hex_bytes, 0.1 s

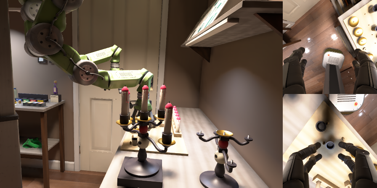R 18 336 949, 0 100 0, -65 1 76, 46, tips 18 -31 147, 18 31 147, -18 31 146, -18 -31 147. L -174 206 1310, 0 100 0, 77 0 -64, 126, tips 18 74 147, 18 -74 147, -18 -74 147, -18 74 147. Base. Camera 1217, 1 17 99, 100 -4 0

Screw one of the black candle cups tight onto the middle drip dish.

80480A8887E480B800AF18008407FF8007BB7FF8007BB7FF8008457FF800800800800800800000800800800800800800800800800800800800800800800
